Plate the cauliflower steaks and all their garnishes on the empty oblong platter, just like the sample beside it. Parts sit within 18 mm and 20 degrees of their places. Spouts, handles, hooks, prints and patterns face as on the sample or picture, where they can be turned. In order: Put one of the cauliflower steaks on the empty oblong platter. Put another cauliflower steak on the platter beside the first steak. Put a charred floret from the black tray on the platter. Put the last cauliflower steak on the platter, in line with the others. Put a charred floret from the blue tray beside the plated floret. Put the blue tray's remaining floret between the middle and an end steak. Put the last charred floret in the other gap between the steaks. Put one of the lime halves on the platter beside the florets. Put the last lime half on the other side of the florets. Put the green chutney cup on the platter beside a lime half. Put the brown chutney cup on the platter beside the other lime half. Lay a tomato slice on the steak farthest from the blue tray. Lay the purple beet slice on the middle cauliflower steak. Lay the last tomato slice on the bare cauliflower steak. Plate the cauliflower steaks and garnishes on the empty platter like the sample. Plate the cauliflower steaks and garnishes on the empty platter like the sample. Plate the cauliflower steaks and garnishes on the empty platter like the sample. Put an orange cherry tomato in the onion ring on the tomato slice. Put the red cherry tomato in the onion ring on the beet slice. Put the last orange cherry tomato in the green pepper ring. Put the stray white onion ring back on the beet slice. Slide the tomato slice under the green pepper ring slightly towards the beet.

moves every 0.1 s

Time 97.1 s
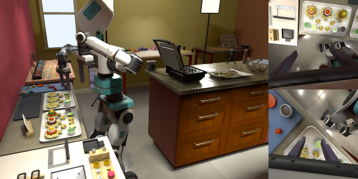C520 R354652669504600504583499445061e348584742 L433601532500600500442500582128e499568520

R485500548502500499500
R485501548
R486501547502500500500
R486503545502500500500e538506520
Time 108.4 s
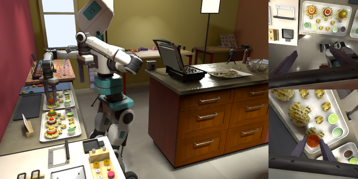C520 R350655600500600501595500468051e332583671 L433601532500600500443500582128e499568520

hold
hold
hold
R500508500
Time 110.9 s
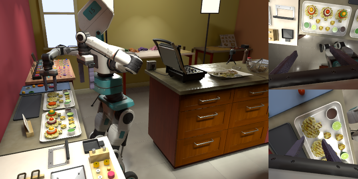C520 R331651646500600499599500485068e335582719 L433601532500600500442500582128e499568520

R482501549501496500500
R482501549501496500500
R482500549501496500500
R482500549501495500500
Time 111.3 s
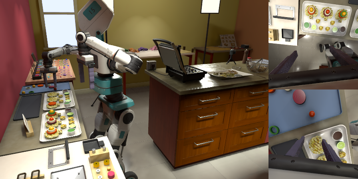C520 R323652668500600499600500491068e345584738 L433601532500600500442500582128e499568520

R481500549501495500500
R481500549501496500500
R482501549500496500500
R482502548500495501500
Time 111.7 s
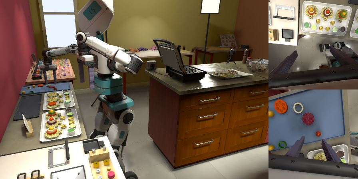C520 R316652687501600499600499497068e357585750 L433601532500600500442500582128e499568520

R483504545501495501500
R484506541501496500500
R488510531501496500500
R493512520501496500500
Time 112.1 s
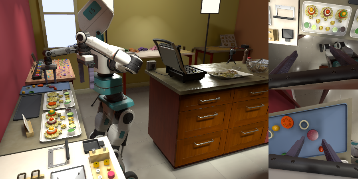C520 R308655705500600500600500505068e364585755 L433601532500600500442500582128e499568520

R497508509500497500500
hold
hold
hold
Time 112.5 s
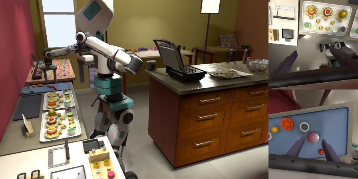C520 R308657706500600499600500507068e365585756 L433601532500600500442500582128e499568520

hold
hold
R499514500
R499527500
R500524500
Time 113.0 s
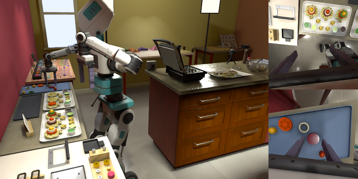C520 R308663706501600500600499507068e364585755 L433601532500600500442500582128e499568520

R500513500500500501500
hold
hold
R500500500
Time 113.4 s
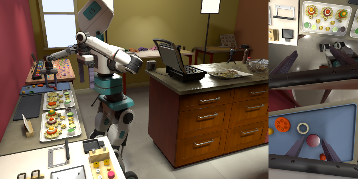C520 R308666706500600500600500507068e364585755 L433601532500600500442500582128e499568520

R500500500500500500483
hold
hold
hold
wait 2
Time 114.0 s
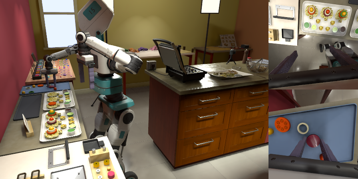C520 R308666706500600500600500507053e364585755 L433601532500600500442500582128e499568520

R500497500
R500491499
R502482495
R505475489
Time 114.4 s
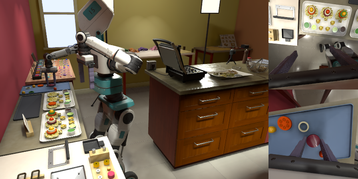C520 R308660705500600500600500507053e364585755 L433601532500600500442500582128e499568520

R508474478
R513479464
R516486456
R518493453
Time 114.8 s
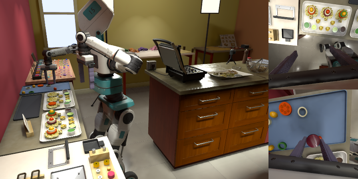C520 R314652689499600500600501507053e359585752 L433601532500600500442500582128e499568520

R519497452e476497479 Le500501500
R518500452
R517500452
R519501452
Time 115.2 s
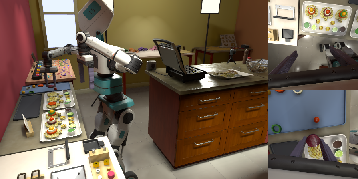C520 R323652668500600500600500507053e348584741 L433601532500600500442500582128e499568520

R519500452
R519500453e476495463
R518500452e477494459
R517500452e479496455
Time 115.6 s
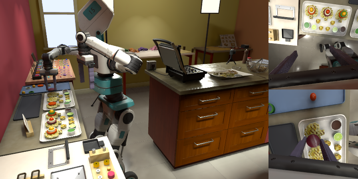C520 R332652646500600500600500507053e337582724 L433601532500600500442500582128e499568520

R517502454e483497457
R517503456
R514504463
R511507473
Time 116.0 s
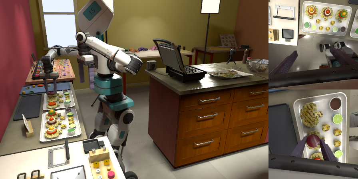C520 R339654629500600500600500507053e331582705 L433601531500600500442500582128e498569520

R506507484
R502503494
hold
hold
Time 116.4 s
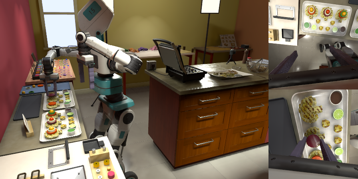C520 R340655626500600500600500507053e330582701 L433601532500600500443500582128e498569520

hold
R500508500
R500516500
R500515500
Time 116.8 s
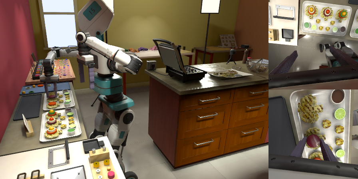C520 R340659626500600500600500507053e330584700 L433601532500600500442500582128e499569520

R500509500500500500510
R500504500
hold
hold
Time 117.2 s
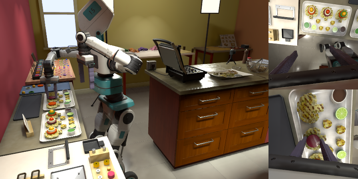C520 R340661626500600500600500507053e330585700 L433601532500600500442500582128e499569520

hold
hold
R500499500
R498493502
R496486506500500500506
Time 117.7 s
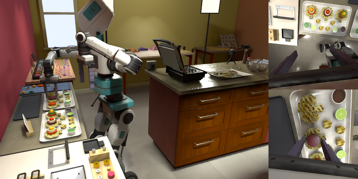C520 R339659627500600500600500507069e330585701 L433601531500600500442500582128e499569520

R490482516
R483483526
R475487536
R471492542e513497540
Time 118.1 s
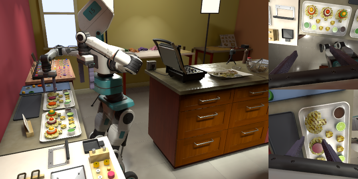C520 R330652640500600500600500507069e332582713 L433601532500600500442500582128e499569520

R470497545e516498541
R470499546e517501537 Le501498501
R470500546e517503532
R469500545e517503529
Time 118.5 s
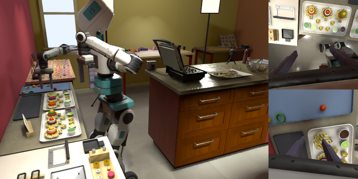C520 R316652660500600499600500507069e340583729 L433601532500600500443500582128e499568520

R469501545e516503524
R469500545e515500520
R469500545e514501518
R469500545
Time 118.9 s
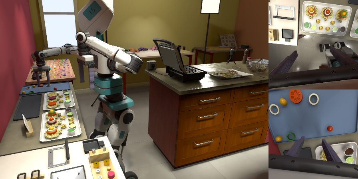C520 R304652677500600499600500507069e346583739 L433601532500600500442500582128e499568520

R470500546
R470500546
R469500545
R470501544
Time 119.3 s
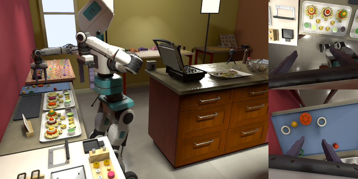C520 R288652699500600499600500507069e350584743 L433601532500600500442500582128e499568520

R471504542
R474507539
R480510529
R487512518
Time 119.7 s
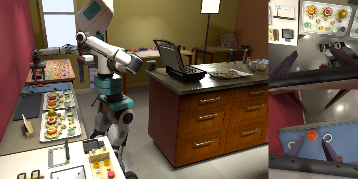C520 R278655714500600499600500507069e348585742 L433601532500600500442500582128e499568520

R493508508
hold
R500500499
hold
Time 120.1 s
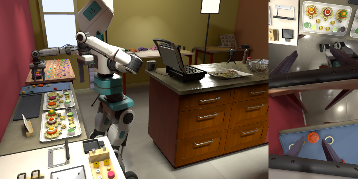C520 R277657716500600500600500507069e348585741 L433601532500600500442500582128e499568520

hold
hold
R500515500
R500528500
R500524500
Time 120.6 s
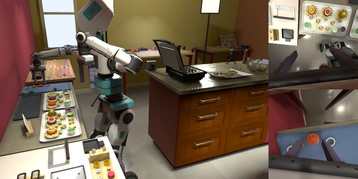C520 R277661716500600500600500507069e348587741 L433601532500600500442500582128e499568520

R500513500
R500505500
hold
hold
R500500500500500500482
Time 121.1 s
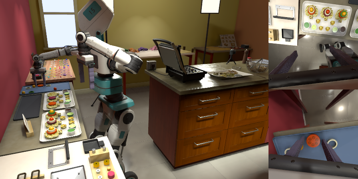C520 R277666716500600500600500507069e347587741 L433601532500600500442500582128e499568520

hold
hold
hold
R500499500
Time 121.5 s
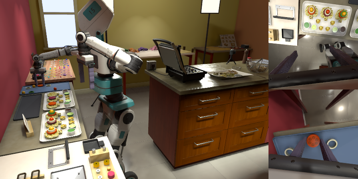C520 R277666715500600500600500507052e347587741 L433601532500600500442500582128e499568520

R500495500
R500489499
R502480498
R506474494
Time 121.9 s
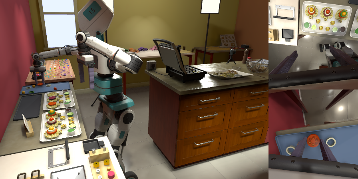C520 R278661715500600500600500507051e348586741 L433601532500600500442500582128e499568520

R515475481500499500500
R524480470500498500500
R529487464500498500500
R531493462500498499500
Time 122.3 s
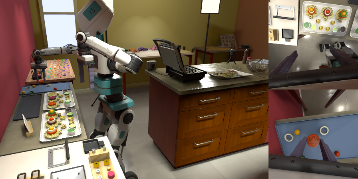C520 R287652704499600500600501509051e351585745 L433601532500600500442500582128e499568520

R532498461500498499500e500497500
R532500460499498499500e498497498
R532501460499498499500e496498496
R532501461500498499500e493498493 Le500500501
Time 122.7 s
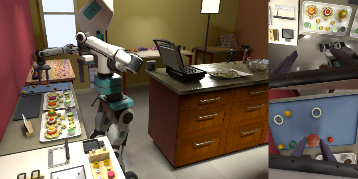C520 R302652687499600500599501512051e350584744 L433601532500600500442500582128e499567520

R531500461500498499500
R531499461499498500500
R532501461499498500500
R531501462500497499500
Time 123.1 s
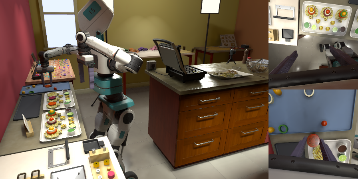C520 R316652670499600500599501515051e346584739 L433601532500600500443500582128e499567520

R530502463
R527504466499498499500
R521506474499498500500
R514507483499498500500
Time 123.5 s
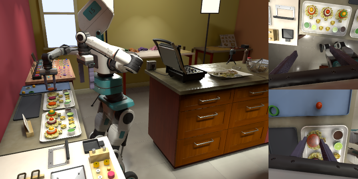C520 R328654655499600500598501518051e340584729 L433601532500600500442500582128e499567520

R507506492
hold
R500500500
hold
R500501500
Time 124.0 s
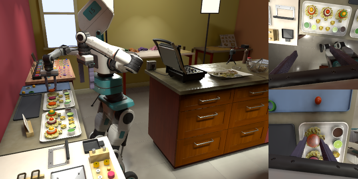C520 R330655653500600500598500519051e339584728 L433601532500600500443500582128e499567520

R500508500
R500514500
R499514500
R500510500500500500512
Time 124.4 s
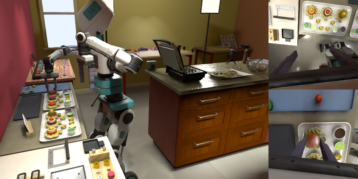C520 R330660653500600500598500519051e339586728 L433601532500600500442500582128e499567520

R500504500e498498499
hold
hold
hold
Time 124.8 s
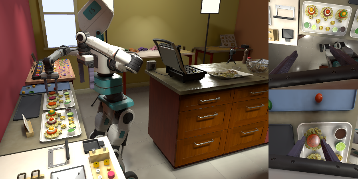C520 R330661653500600500598500519063e339585728 L433601532500600500442500582128e499567520

R500500500
R500499500
R499493502
R497486506500500500492
R492482516
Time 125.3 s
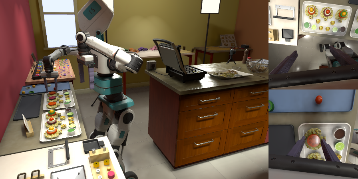C520 R329658654500600500598501519063e339584729 L433601531500600500442500582128e499567520

R486483527
R480487539
R477492546
R475496548
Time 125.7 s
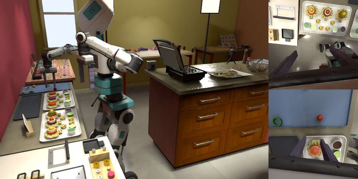C520 R321652670500600499598500519055e348584741 L433601532500600500443500582128e499567520

R475499548
R476500548
R476500548501500500500
R475501548
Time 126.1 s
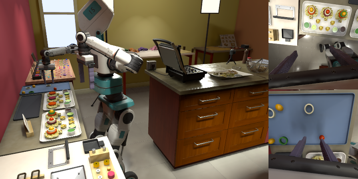C520 R309652691500600499598500519055e357585750 L433601532500600500442500582128e499567520

R475502548
R477504545
R479506541
R484510531
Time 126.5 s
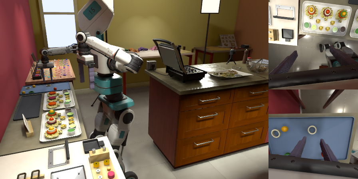C520 R300653709500600499598500519055e361585753 L433601532500600500442500582128e499567520

R490512520
R495508509
hold
hold
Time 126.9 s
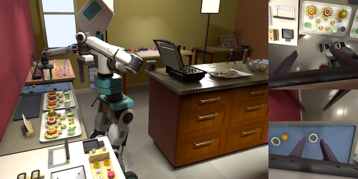C520 R296657717500600500598500520055e361585753 L433601532500600500442500582128e499567520

hold
R500515500500493500500
R500528500500486500500
R500524500500490500500
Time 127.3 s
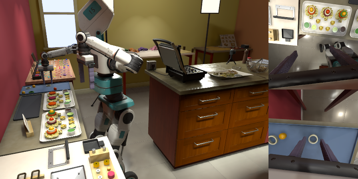C520 R296663717500600500595500530055e361585753 L433601532500600500442500582128e499567520

R500512499
R500505499
hold
R500500500
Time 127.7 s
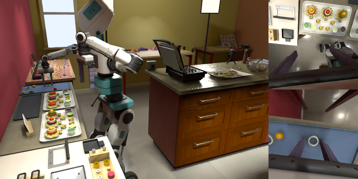C520 R296666716500600500595500532055e360586753 L433601532500600500442500582128e499567520

R500500500500500500480
hold
hold
hold
hold
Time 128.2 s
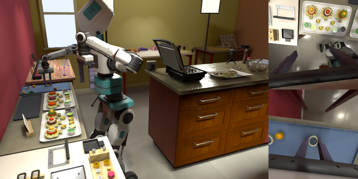C520 R296666716500600500595500532035e360586753 L433601532500600500442500582128e499567520

hold
R500499500
R500494500
R500488499
R502479496
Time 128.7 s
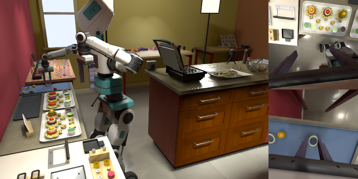C520 R296663716500600500595500532035e361585753 L433601532500600500442500582128e499567520

R505472490
R511471477
R517475463
R521484455
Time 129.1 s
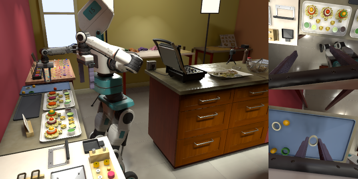C520 R302651704500600500595500532035e360585753 L433601532500600500442500582128e499567520

R522492452
R523497451
R523499451
R523501451
